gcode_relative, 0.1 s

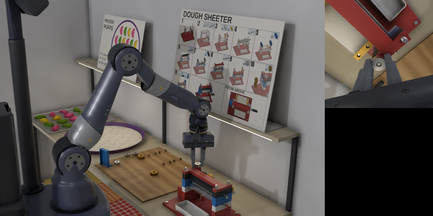R 529 -20 960, 0 0 -100, -95 30 0, 22. Base. Camera -226 -1352 1669, 40 87 -31, 91 -42 0

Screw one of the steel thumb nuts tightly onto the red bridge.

G91 G1 X0.0 Y0.3 Z0.1 A0.0 B0.0 C0.0 S33.5
